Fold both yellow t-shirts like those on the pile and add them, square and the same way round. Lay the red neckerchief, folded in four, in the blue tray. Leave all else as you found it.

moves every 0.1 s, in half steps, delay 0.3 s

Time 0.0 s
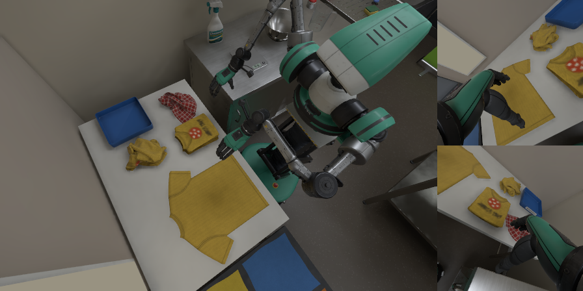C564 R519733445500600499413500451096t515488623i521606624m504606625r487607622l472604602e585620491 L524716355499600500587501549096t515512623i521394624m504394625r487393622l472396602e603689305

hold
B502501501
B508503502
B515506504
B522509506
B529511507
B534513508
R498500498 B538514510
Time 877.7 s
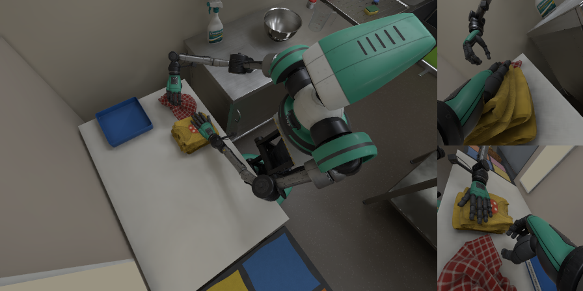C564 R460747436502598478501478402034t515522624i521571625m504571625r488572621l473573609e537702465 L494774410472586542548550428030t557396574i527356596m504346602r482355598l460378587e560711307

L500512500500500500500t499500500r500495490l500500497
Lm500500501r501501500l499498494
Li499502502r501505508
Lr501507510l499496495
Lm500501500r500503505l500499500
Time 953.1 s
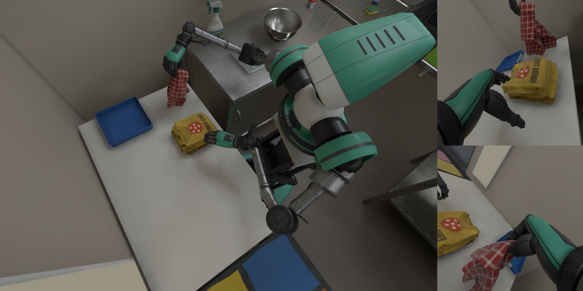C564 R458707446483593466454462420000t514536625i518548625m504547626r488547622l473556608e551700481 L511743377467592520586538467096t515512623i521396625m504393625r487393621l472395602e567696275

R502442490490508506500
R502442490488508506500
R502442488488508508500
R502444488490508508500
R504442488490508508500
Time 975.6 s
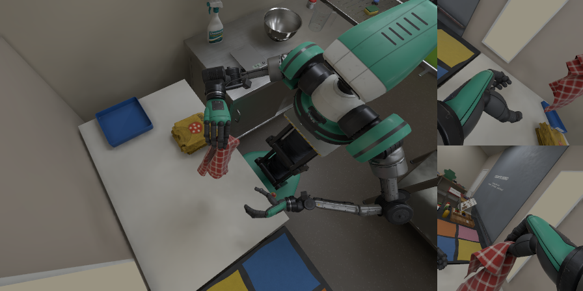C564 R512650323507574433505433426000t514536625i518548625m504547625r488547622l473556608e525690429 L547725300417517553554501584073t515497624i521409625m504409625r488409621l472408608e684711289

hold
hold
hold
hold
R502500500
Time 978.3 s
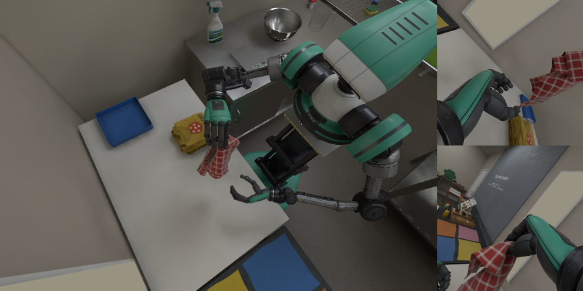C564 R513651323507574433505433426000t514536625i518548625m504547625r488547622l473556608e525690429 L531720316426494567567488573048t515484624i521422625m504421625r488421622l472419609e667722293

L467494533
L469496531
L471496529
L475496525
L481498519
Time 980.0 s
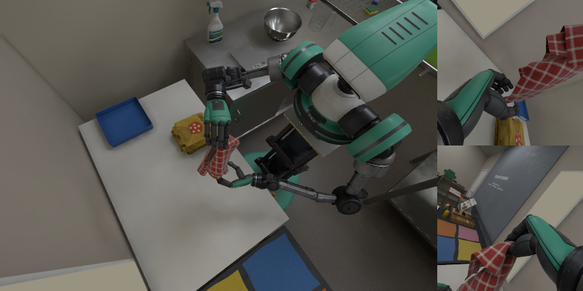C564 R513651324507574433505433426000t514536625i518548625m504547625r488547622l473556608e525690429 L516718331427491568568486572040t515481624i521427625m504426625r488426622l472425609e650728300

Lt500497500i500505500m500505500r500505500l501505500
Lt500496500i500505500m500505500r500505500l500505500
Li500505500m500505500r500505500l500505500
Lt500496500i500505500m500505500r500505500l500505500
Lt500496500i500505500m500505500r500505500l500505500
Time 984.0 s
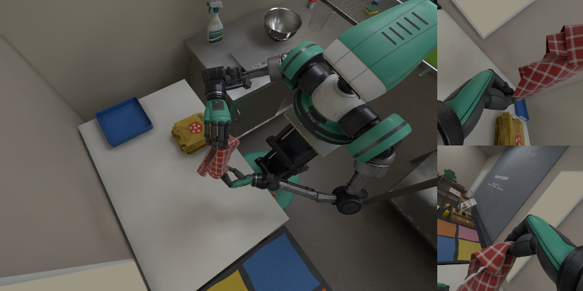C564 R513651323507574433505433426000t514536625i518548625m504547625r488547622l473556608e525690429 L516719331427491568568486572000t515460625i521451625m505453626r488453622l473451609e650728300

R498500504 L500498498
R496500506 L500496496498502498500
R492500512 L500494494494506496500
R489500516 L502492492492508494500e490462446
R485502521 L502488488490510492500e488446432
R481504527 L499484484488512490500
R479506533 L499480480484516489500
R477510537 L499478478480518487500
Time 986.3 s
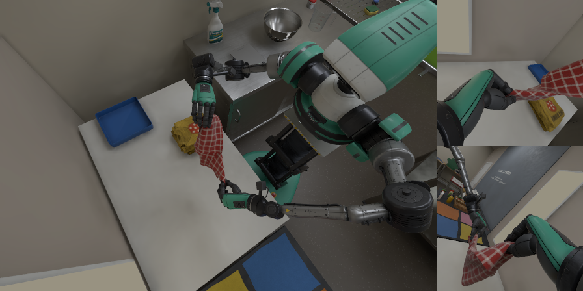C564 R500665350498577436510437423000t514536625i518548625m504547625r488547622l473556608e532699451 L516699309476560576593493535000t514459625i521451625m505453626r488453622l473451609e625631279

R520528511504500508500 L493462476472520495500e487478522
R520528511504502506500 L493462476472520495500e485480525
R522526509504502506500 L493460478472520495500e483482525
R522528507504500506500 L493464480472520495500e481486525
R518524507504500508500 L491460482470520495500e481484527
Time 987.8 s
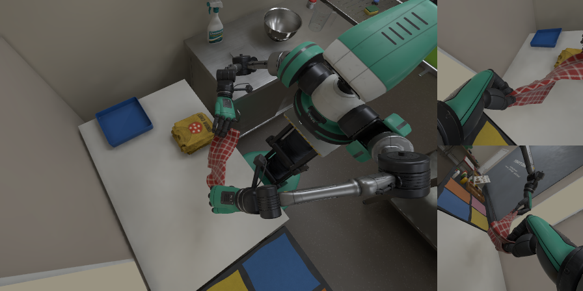C564 R515685352479581445519448417000t514536625i518548625m504547625r488547622l473556608e542704464 L512672292503599514599499489000t514459625i521451625m505453626r488453622l473451609e617619293

R531520461504500510500 L496468494474516505500e502494506
R527520465504500508500 L498474496478514505500e502496502
R523512469502500506500 L498476496482512505500e504498498
R517510475502500506500 L498482498486510504500e502498500
R513508482 L498486498488506502500e500496504
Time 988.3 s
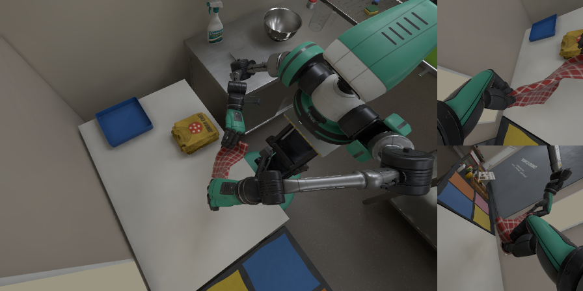C564 R524692341471580448524454415000t514536625i518548625m504547625r488547622l473556608e540707457 L511663289498599487596499473000t514459625i521451625m505453626r488453622l473451609e618617295

R510506490500500502500 L498488500492504502500
R506504494 L500492500496502500500
L500498500498502500500
hold
L500500500
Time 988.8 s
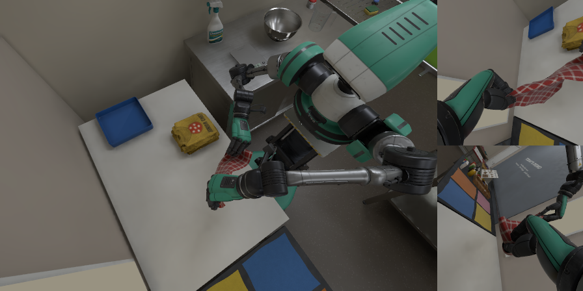C564 R527694336468580449525456414000t514536625i518548625m504547625r488547622l473556608e539709453 L510659288494597477594498467000t514459625i521451625m505452626r488453622l473451609e618617295

hold
hold
hold
hold
hold
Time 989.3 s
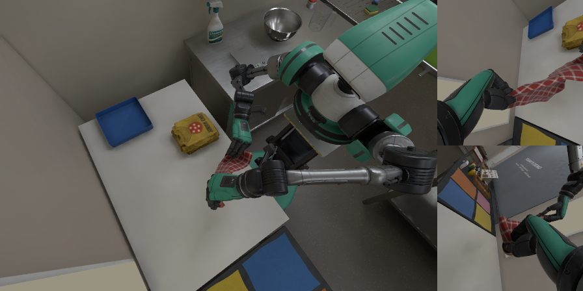C564 R527695336468580449525455414000t514536625i518548625m504547625r488547622l473556608e540709452 L510659288494597476594498467000t514459625i521451625m505452626r488453622l473451609e618617295

hold
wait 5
Rt503521492i501491496m500498498r499504501l499504501
Rt502500498i503510502m499511501r498517502l497515503
Rt501478500i502529503m499530503r498533501l499525502
Rt501471500i501533501m500531501r499532499l501523500
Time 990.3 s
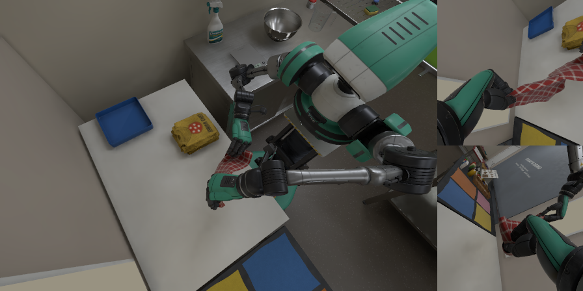C564 R527695336468580449525455414000t514536625i518548625m504547625r488547622l473556608e540709453 L510659288494597476594498467000t514459625i521451625m505452626r488453622l473451609e618617295

Rt501470499i500527498r502520498l501514498
Rt501480497i500514497m501512497r502508498l502508498
Rt500495499m500507499l501504499
Rt499503501i500502500r500501500
hold
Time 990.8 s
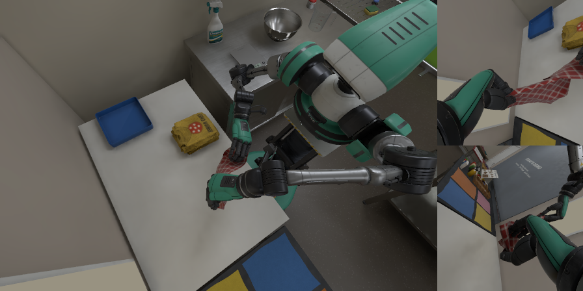C564 R527695336468580449525456414059t515507624i521582626m504580626r487584622l471585610e540709453 L510659288494597476594498467000t514459625i521451625m505453626r488453622l473451609e618617295

hold
hold
hold
hold
hold
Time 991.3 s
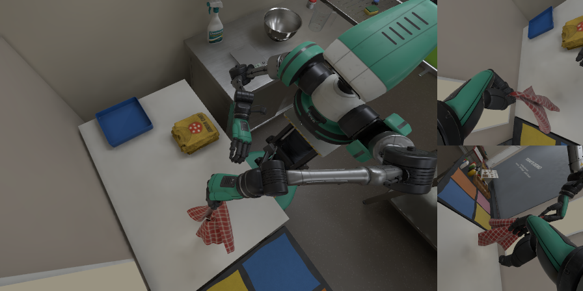C564 R527695336468580449525456414063t514507625i521586626m504585625r487586622l472588609e540709453 L510659288494597476594498467000t514459625i521451625m505453626r488453622l473451609e618617295

R498500502
R498500506500500502500 L500496500498500502500
R496502514502502504500 L500492502496502502500
R497504522 L500490504494504504500
R493506530502502504500 L500486504490506506500
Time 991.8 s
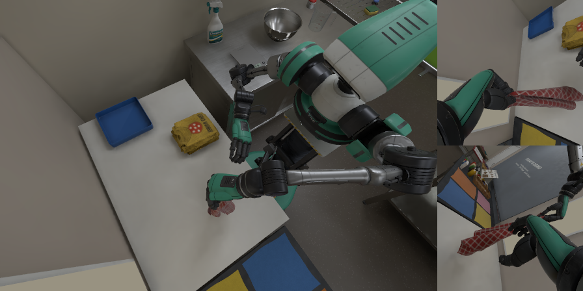C564 R527695336468580449525456414063t514507625i521586626m504585625r487586622l472588609e540709453 L510659288494597476594498467000t514459625i521451625m505453626r488453622l473451609e618616295

R491508536504502506500 L500482504488508508500
R489510538506502508500 L500478506486510508500
R489512534506502508500 L500478506484512509500
R491514526504504510500 L500476504484512511500
R493516520504504512500 L498476504484512511500
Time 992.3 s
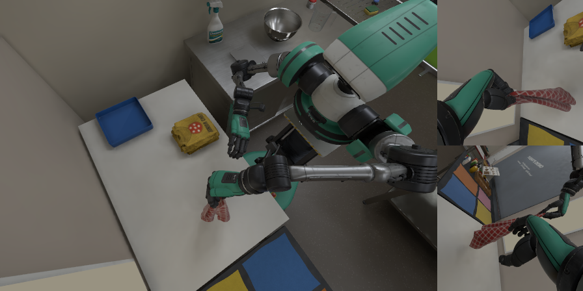C564 R525696343463580452526459412063t514507625i521586626m504585625r487586622l472588609e542706462 L510655289487594469592500462000t514459625i521451625m505453626r488453622l473451609e621614296

R495518516504504512500 L498476504484510511500
R494520512504502512500 L498474504484510511500
R494520512504502514500 L500476506484512511500e516498491
R494522512504504514500 L500476506482512511500e516502487
R494522508504504512500 L500476504484512511500e514500492
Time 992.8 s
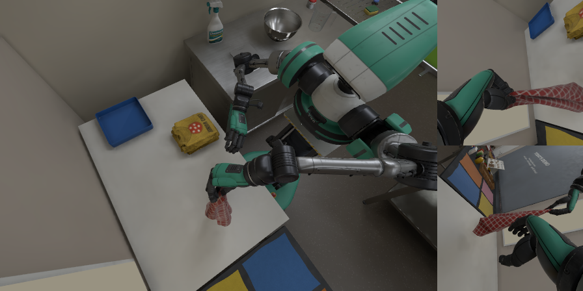C564 R522701350454577456526465410063t514507625i521586626m504585625r487586622l472588609e545703469 L509649289475587458588502453000t514459625i521451625m505453626r488453622l473451609e624611297

R494524506504504512500 L500474504484512511500
R492524506504504514500 L500476504484512511500
R494526504504502514500 L498476504484512511500
R494526502502502512500 L498476504484510511500e512502490
R494524500502504512500 L500478504486510510500e510506488
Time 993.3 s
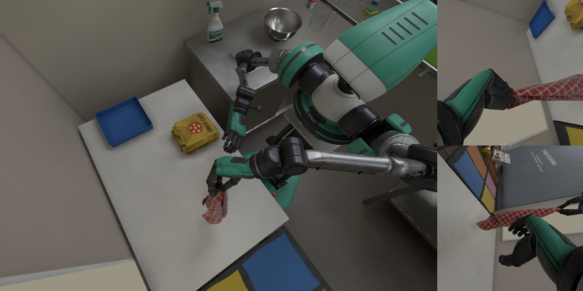C564 R520706352445573461527471408063t514507625i521586626m504585625r487586622l472588609e547703472 L508643290464578449583502444000t514459625i521451625m505453626r488453622l473451609e628611295

R494522498502502510500 L500482502488508508500e510504490
R496518498502502508500 L500486502490508506500
R496512498502502506500 L500488502492506504500
R498508498 L500494502
R498504500 L500496502498502502500
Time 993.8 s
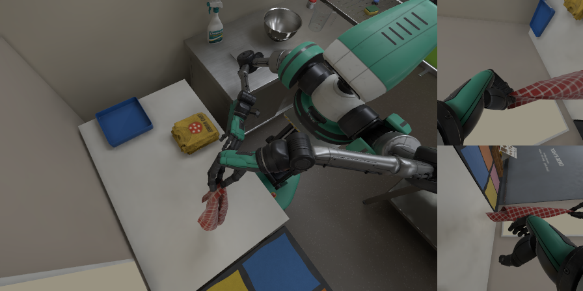C564 R518713353436568464528477407063t514507625i521586626m504585625r487586622l472588609e550706473 L507636291452567443577501436000t514459625i521451625m505453626r488453622l473451609e631611293

hold
R500500500
hold
hold
hold
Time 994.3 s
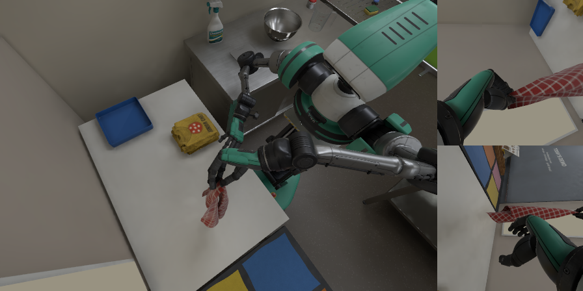C564 R517715353434567465528479406063t514507625i521586626m504585625r487586622l472588609e551707473 L507635292449564443575501434000t514459625i521451625m505453626r488453622l473451609e632611292

hold
R500500500500500502500
hold
R500500500500500500500
hold
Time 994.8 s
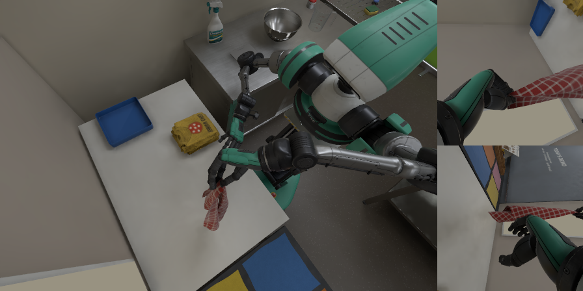C564 R517715353434567465528479406063t514507625i521586626m504585625r487586622l472588609e551707472 L507635291449564443575501434000t514459625i521451625m505453626r488453622l473451609e632611292

hold
hold
hold
hold
hold
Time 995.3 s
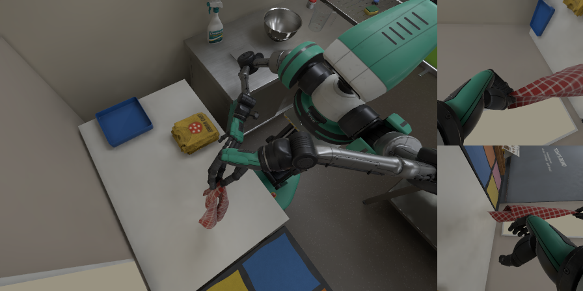C564 R517715353434566465528479406063t514507625i521586626m504585625r487586622l472588609e551707472 L507635291449564443575501434000t514459625i521451625m505453626r488453622l473451609e631611292

hold
hold
hold
hold
hold
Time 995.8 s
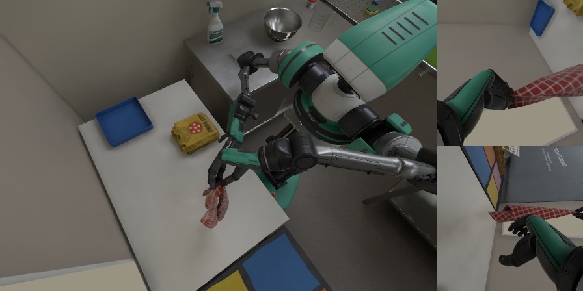C564 R517715353434566466528479406063t514507625i521586626m504585625r487586622l472588609e551707472 L507635291449564443575501434000t514459625i521451625m505453626r488453622l473451609e631611292

hold
hold
hold
hold
hold
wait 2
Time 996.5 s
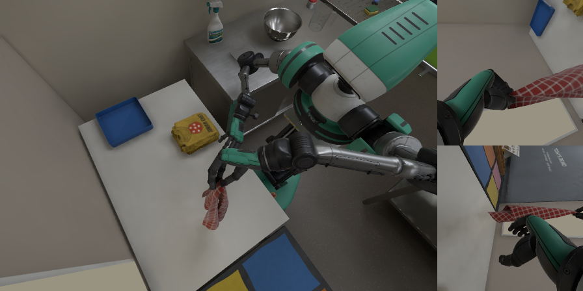C564 R517715353434566466528479406063t514507625i521586626m504585625r487586622l472588609e551707472 L507635291449564443575501434000t514459625i521451625m505453626r488453622l473451609e631611292

hold
hold
hold
hold
hold
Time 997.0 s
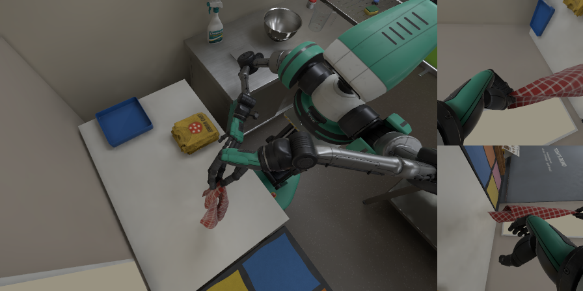C564 R517715353434566466528479406063t514507625i521586626m504585625r487586622l472588609e551707472 L507635291449564443575501434000t514459625i521451625m505453626r488453622l473451609e631611292

hold
R500498500500500498500t501502500i500497500m500496500r500496500l500496500
Rt501507500i500496500m500495500r500495500l500495500 L502498500
R498498498502502494500t500508500i500496500m500495500r500495500l500496500 L502498500500502500500
R496498498502504490500t500503500i500495500m500496500r500496500l500496500 L504498500500504500500
R494496496502504486500t500503500i500496500r500497500 L506500500500506500500
R494496496501504482500t500504499 L508500500500508500500
R494494496501504480500t500501500 L508498502500508500500
R492494496501506476500t500500499 L510498502500510500500
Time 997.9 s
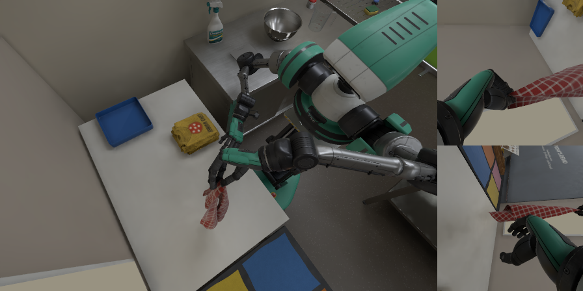C564 R517715352437570467525478406050t515514625i521580626m504579625r487579622l472581609e549707470 L508635292448564444574501433000t513459625i521451625m505453626r488453622l473451609e632612291

R490494494503508472500t500499500 L510498502500512500500
R488494492503508468500 L512498502500514500500
R488494490503508466500 L512500502500514498500
R486494490503508464500 L514500504500514498500
R486494490505508464500 L514498504500514500500
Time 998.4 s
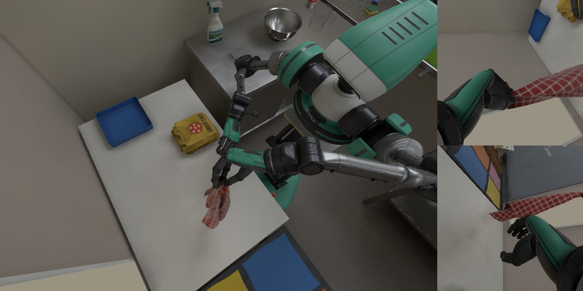C564 R515714351453583471515476404047t515516624i521578626m504578625r487578622l472580609e545708464 L510634292443564448567501426000t513460625i521451625m505453626r488453622l473451609e635615287

R488494490505510464500 L514498504500514500500
R488494490503510464500 L514498502500514500500
R488494490503508464500 L514498502500516500500
R488496490503508464500 L514498502500516500500
R488496488503508464500 L514498502502514500500
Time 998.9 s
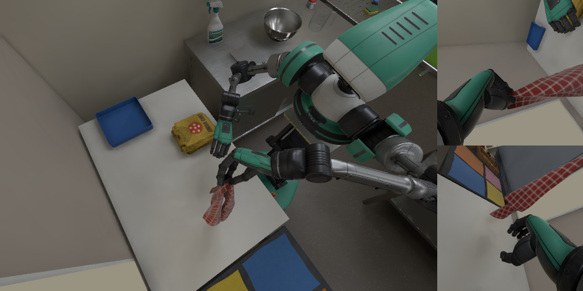C564 R513713349478595477501477403048t515516624i521578626m504578625r487578622l472580609e541708457 L513634293438564455558500419000t513460625i521452625m505453626r488453622l473451609e637619283

R488496488505510464500 L514498504500514500500
R488496490503510466500 L514498504500516500500
R488498490501510466500 L514498504500516500500
R488498490497508466500 L514500504500514500500
R488496490491510466500 L514498504500514500500
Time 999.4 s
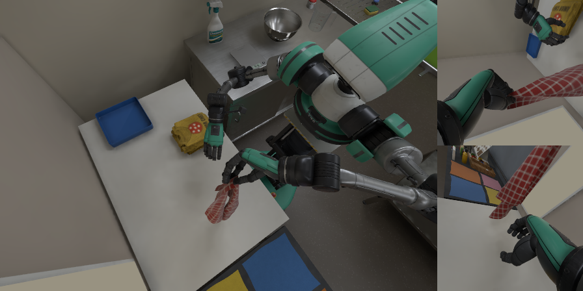C564 R511712345512597481486483403048t515516624i521578626m504578625r487578622l472580609e536708446 L517634294431564465546500411000t513460625i521452625m505453626r488453622l473451609e639624278

R488498492487510466500 L514500504500514498500
R490500492487512466500 L514498504502514500500
R492500490487512466500 L514498504500514500500
R492500488487510468500 L514498504500514500500
R492502488485510468500 L514498502500514500500
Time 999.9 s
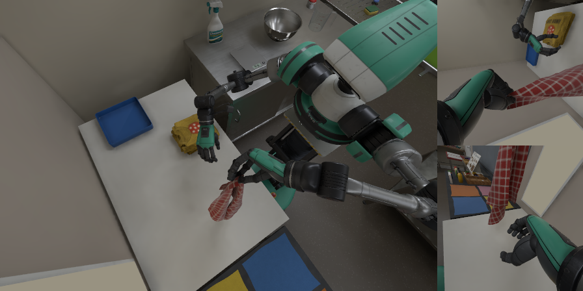C564 R509712343540588473472484405048t515516624i521578626m504578625r487578622l472580609e537710442 L520634295428564474533500406000t513460625i520452625m505453626r488453622l473451609e640628276

R492502486485512466500 L514498502500514500500
R494502486487512466500 L514500504500514500500
R496500486487510466500 L514498506502516500500
R494500486485510468500 L514498504500516498500
R494502486485512466500 L514500504500514498500
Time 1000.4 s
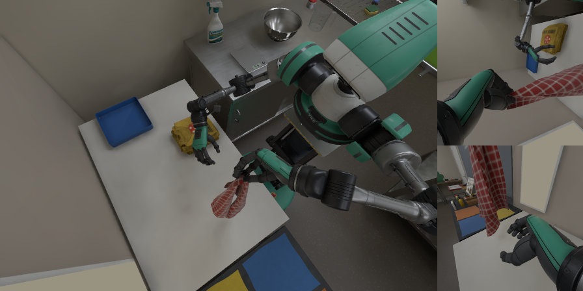C564 R508711339561568459458484411048t515516624i521578626m504578625r487578622l472580609e540715438 L524634296425564484521500402000t513460625i520453625m505453626r488453622l473451609e640631274

R496504486487512466500 L514500504500514500500
R497502484487510466500 L514498504500514500500
R499502484487510468500 L514498504500514500500
R497502484487510468500 L514500504500514500500
R497504484487510470500 L512500504500514500500
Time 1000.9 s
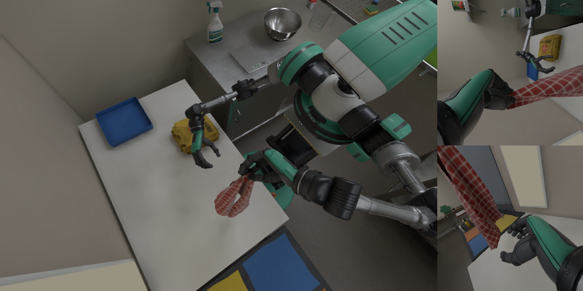C564 R507711335573541445445488418048t515516624i521578626m504578625r487578622l472580609e545719435 L528633298423564494508500400000t513460625i520453625m505453626r488453622l473451609e640633273

R499502484487510472500 L510498504500512500500
R500502488489508476500 L510500504500510500500
R500500490491506480500 L510500504500508498500
R500500490493506482500 L508498502500508500500
R502502492493506484500 L506498502500506500500
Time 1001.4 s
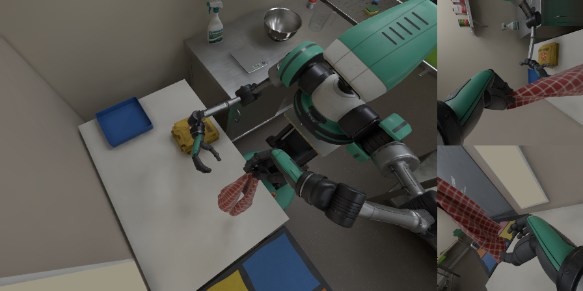C564 R507711330575514435435496424048t515516624i521578626m504578625r487578622l472580609e550724431 L531633299423564503496500400000t513460625i520453625m505453626r488453622l473451609e640635272

R500502494496504488500 L504500502500504500500
R500498496498502494500 L504500502500504500500
R500498498498502496500
hold
hold
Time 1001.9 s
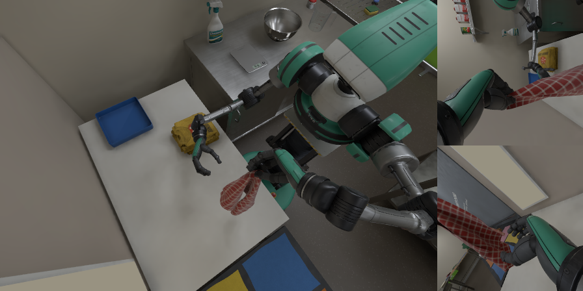C564 R507711328573500432432501427048t515516624i521578626m504578625r487578622l472580609e553726429 L532633300423564507490500400000t513460625i520453624m505453626r488453622l473451609e639635272

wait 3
R500498500t500505500i500495500m500495500r500495500l500496500
R500496500502502502500t500506499i500496499m500498499l500495500
R500492498504506504500t500501500i500498500m500498500r500498500l500499500
R502488498506510504500t500503500i500498500m500499500r500499500l500499500
R502484496508512504500t501511498i500493499m500496499
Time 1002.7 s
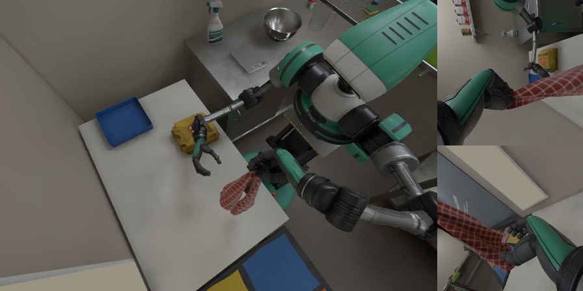C564 R506710328572499431431502428042t515518624i521576626m504575625r487576622l472578609e553726430 L533633300423564508490500401000t513460625i520453624m505453626r488453622l473451609e639635272

R502482494508514506500t500502500i500498500m500499500
R504482490510518508500t499497500i500501500
R506484486512520508500t499494501m500500501
R505488482512520508500e502500508
R507490478512518508500
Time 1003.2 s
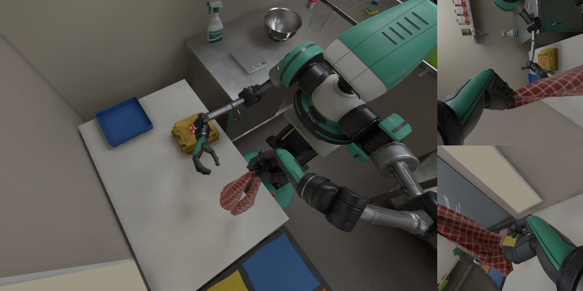C564 R506708326566506425425503434030t516526623i521570625m504573625r487574622l472576609e554726433 L533633300423564508490500401000t513460625i520453624m505453626r488453622l473451609e639635272

R509490476512518508500
R509490474512520508500
R509494472512520508500
R511496470510520508500
R513496468510520510500
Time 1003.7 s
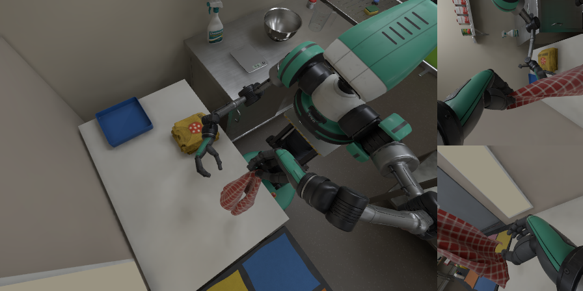C564 R507705320550521416414504450037t515520624i521573625m504573626r487574622l472576609e553726435 L533633300423564508490500401000t513460625i520453624m505453626r488453622l473451609e639635272

R513498466512518508500
R513502460508512506500
R515506456504506502500
R516514451
R516522449500502500500e501500470
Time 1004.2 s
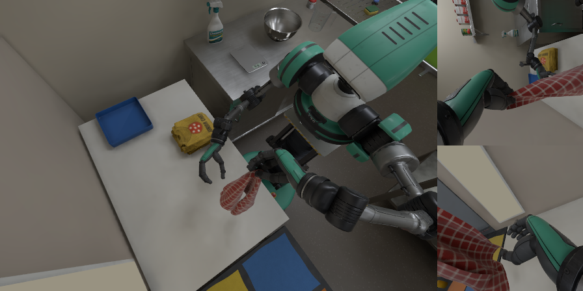C564 R510705312533533412406502465037t515520624i521573625m504573626r487574622l472576609e556728427 L533633300423564508490500401000t513460625i520453624m505453626r488453622l473451609e639635272

R516522453e489494484
R515518461e484490493
R509510476e486488496
R506508486e490492498
hold
